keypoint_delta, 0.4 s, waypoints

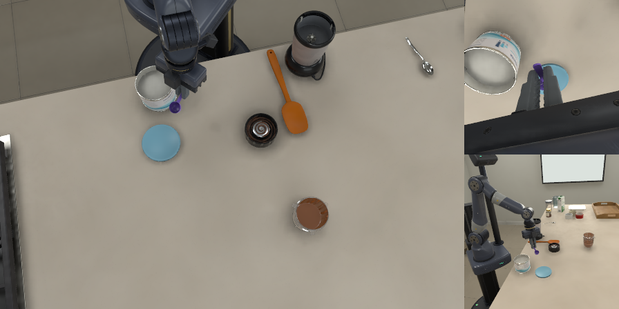R -122 909 420, -9 99 -13, 84 0 -55, 8. Camera 1943, 0 96 27, 100 0 0

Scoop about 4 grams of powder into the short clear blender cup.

R422482543543500553529500563
